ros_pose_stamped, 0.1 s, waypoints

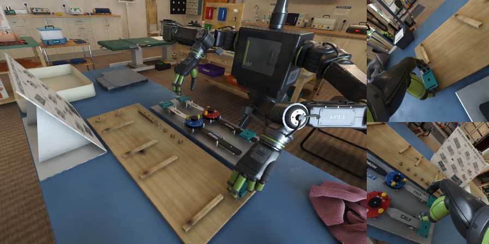R 438 -124 123, 1 -1 -100, 100 1 1, 63, tips 15 8 124, 24 86 126, 6 86 126, -10 40 66, -21 39 59. L 590 292 24, 0 0 -100, -100 -1 0, 53, tips 15 -13 124, 23 -81 125, 6 -81 125, -10 -40 62, -21 -40 56. Base. Camera 940 423 440, -56 -62 -55, -76 65 4
right_pose: {position: {x: 0.4380, y: -0.1237, z: 0.1235}, orientation: {x: 0.704, y: 0.711, z: -0.001, w: 0.009}}
right_gripper: {position: 0.0626}
right_thumb: {thumb_x: 0.0154, thumb_y: 0.0085, thumb_z: 0.1244}
right_index: {index_x: 0.0238, index_y: 0.0861, index_z: 0.1256}
right_middle: {middle_x: 0.0064, middle_y: 0.0860, middle_z: 0.1256}
right_ring: {ring_x: -0.0098, ring_y: 0.0403, ring_z: 0.0659}
right_little: {little_x: -0.0215, little_y: 0.0387, little_z: 0.0594}
left_pose: {position: {x: 0.5905, y: 0.2923, z: 0.0241}, orientation: {x: -0.710, y: 0.704, z: -0.001, w: 0.000}}
left_gripper: {position: 0.0533}
left_thumb: {thumb_x: 0.0154, thumb_y: -0.0126, thumb_z: 0.1243}
left_index: {index_x: 0.0234, index_y: -0.0809, index_z: 0.1251}
left_middle: {middle_x: 0.0060, middle_y: -0.0809, middle_z: 0.1247}
left_ring: {ring_x: -0.0097, ring_y: -0.0399, ring_z: 0.0624}
left_little: {little_x: -0.0208, little_y: -0.0398, little_z: 0.0565}
base: {forward: 0.0000, left: 0.0000, turn_left: 0.000}

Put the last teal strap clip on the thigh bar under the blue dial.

right_pose: {position: {x: 0.4374, y: -0.1245, z: 0.1237}, orientation: {x: 0.704, y: 0.710, z: -0.003, w: 0.004}}
right_gripper: {position: 0.0628}
right_thumb: {thumb_x: 0.0152, thumb_y: 0.0082, thumb_z: 0.1244}
right_index: {index_x: 0.0239, index_y: 0.0866, index_z: 0.1256}
right_middle: {middle_x: 0.0063, middle_y: 0.0865, middle_z: 0.1257}
right_ring: {ring_x: -0.0099, ring_y: 0.0402, ring_z: 0.0653}
right_little: {little_x: -0.0212, little_y: 0.0387, little_z: 0.0595}
left_pose: {position: {x: 0.5904, y: 0.2923, z: 0.0242}, orientation: {x: -0.710, y: 0.704, z: 0.001, w: 0.005}}
left_gripper: {position: 0.0386}
left_thumb: {thumb_x: 0.0163, thumb_y: -0.0278, thumb_z: 0.1225}
left_index: {index_x: 0.0225, index_y: -0.0707, index_z: 0.1244}
left_middle: {middle_x: 0.0060, middle_y: -0.0717, middle_z: 0.1230}
left_ring: {ring_x: -0.0098, ring_y: -0.0399, ring_z: 0.0601}
left_little: {little_x: -0.0209, little_y: -0.0395, little_z: 0.0550}
base: {forward: 0.0003, left: -0.0004, turn_left: -0.001}
